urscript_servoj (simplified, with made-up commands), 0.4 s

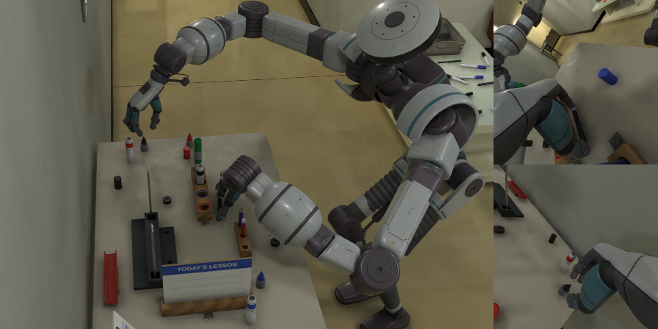R joints 124 67 -86 99 -106 58 -154, 819 -396 89, 1 0 -100, 99 17 1, 34, tips 22 31 153, 34 85 155, 9 85 154. L joints 91 33 -50 106 86 -77 -60, 704 -7 26, 32 -14 -94, 39 92 -1, 56, tips 21 -5 153, 21 -109 155, 8 -54 87. Torso joints 288. Base. Camera 1306 1384 1384, -35 -70 -62, -91 41 4
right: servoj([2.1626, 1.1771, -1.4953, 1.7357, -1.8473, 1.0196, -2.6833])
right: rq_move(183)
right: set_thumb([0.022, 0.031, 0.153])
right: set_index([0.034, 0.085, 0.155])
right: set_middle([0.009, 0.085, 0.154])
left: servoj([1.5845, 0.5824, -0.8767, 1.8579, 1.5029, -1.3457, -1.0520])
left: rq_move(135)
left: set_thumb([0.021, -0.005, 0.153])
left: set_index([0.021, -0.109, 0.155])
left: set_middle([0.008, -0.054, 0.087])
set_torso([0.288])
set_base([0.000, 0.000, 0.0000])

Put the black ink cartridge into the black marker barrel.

left: servoj([1.5586, 0.5872, -0.8891, 1.9688, 1.4597, -1.3334, -0.9542])
left: rq_move(166)
left: set_thumb([0.021, -0.012, 0.154])
left: set_index([0.021, -0.103, 0.155])
left: set_middle([0.008, -0.054, 0.081])
set_base([0.000, 0.000, 0.0002])
